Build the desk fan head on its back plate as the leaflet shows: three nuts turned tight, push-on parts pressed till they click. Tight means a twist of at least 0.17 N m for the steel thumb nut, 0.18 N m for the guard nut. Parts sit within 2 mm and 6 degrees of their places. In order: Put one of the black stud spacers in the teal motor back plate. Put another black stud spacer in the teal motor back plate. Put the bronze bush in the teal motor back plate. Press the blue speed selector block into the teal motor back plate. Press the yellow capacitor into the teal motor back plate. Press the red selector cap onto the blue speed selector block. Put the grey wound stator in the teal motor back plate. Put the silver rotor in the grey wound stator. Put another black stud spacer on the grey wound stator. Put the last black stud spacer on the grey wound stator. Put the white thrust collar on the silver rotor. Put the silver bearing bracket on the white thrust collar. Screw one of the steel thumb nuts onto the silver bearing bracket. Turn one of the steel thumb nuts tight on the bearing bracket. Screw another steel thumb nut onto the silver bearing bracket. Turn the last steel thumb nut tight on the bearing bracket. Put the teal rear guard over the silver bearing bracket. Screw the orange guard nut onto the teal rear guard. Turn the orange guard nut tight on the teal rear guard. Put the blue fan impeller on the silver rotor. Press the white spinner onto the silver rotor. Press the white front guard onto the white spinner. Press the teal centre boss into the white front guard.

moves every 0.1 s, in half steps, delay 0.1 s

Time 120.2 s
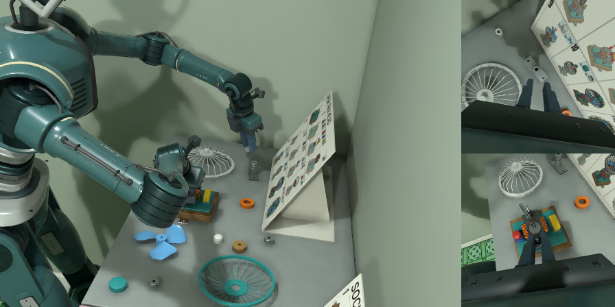C527 R487701581517576563596501473012e479642474 L530692636526595519561499421021e453633665

R500510500
R500508500
hold
hold
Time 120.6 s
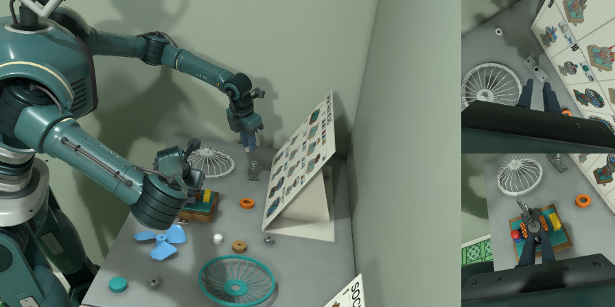C527 R487703581517575563596501473012e478643474 L530692636526595519561499421021e453633665

R501502498500500500514 L501508528500496500512
R501502498500500500509 L503516558500492500500
L504524586500488500500
L506526598500486500500
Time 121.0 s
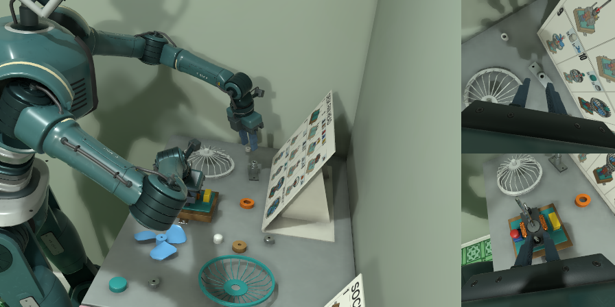C527 R487703581517575563596501473021e478643474 L531695646525595520565499424033e450633668

L505528605500484500500
R500496500 L505528605498484499500
R499482502 L505528605498486499500
R501464498500502500500 L506530600500486500500
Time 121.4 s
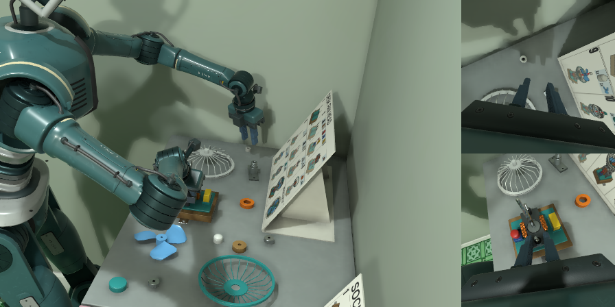C527 R487703581517575563596501473021e478643474 L532701666523595521572498431033e448634670

R509452482497508500500 L504534576500490500500
R516452462493516502500 L501532548500494500500
R525466441490524503500 L500518523
R533482427489530504500e487472457
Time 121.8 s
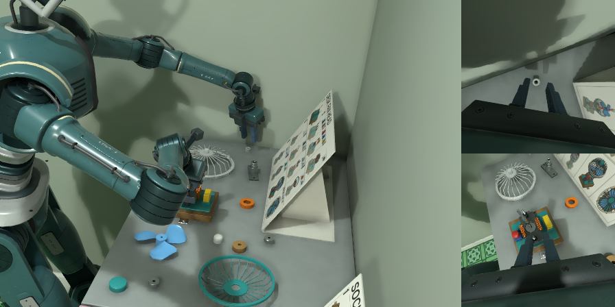C527 R490693574523578558593501462021e478637469 L533707681522595522577498436033e448637668

R536494420488532506500
R535502418490532507500 L500500500
R534506420490532507500
R535506418490534507500
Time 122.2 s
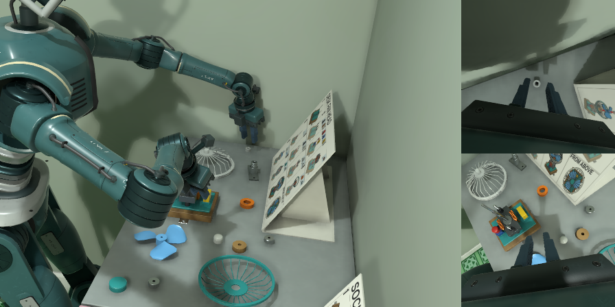C527 R497693557531584545581501442021e474632459 L533707681522595523577498436033e448637668

R534504420488534509500
R534504420488534509500
R534506420491532508500
R531506423491530508500
